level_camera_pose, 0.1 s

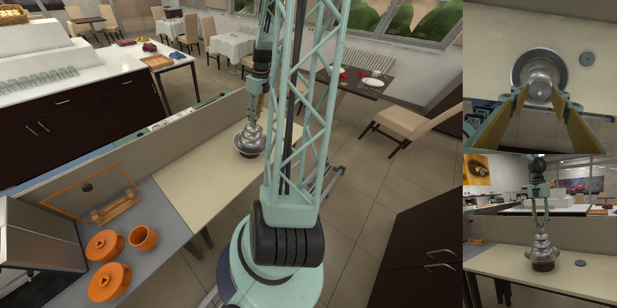R 140 555 790, 0 100 0, 72 0 69, 55. Camera 1634, 0 76 66, 100 0 0
R535639447500600500572500569055

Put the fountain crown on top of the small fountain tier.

R535640447500600500572500569041
